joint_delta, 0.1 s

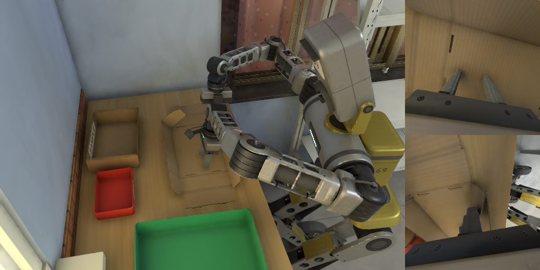R joints 97 75 -90 114 -75 83 -60, 390 -279 60, 5 27 -96, -98 -16 -9, 0. L joints 107 -11 -110 76 -80 73 -87, 435 -115 16, 21 3 -98, 16 -99 0, 50. Torso joints 224. Base. Camera 453 740 940, -1 -73 -69, -100 2 -1

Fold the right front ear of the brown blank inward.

R498501500506501499504501 L492499493501495493502501 B500500500
